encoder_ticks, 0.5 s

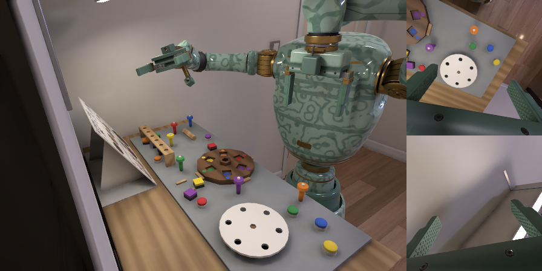R joints 100 60 -76 106 52 -24 -113, 651 -213 427, 86 51 1, -50 83 25, 110. L joints 141 30 -109 93 163 -113 95, 473 143 347, 0 0 -100, 0 100 0, 110. Torso joints 284. Base. Camera 1019 376 550, -59 -67 -45, -73 68 -5
3189,2736,1189,3255,2635,1776,768,110,3657,2386,809,3101,3901,759,3126,110,284,0,0,2048

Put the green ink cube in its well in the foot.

3101,2801,1303,3255,2991,1298,846,110,3657,2386,809,3100,3902,759,3126,110,284,0,0,2048
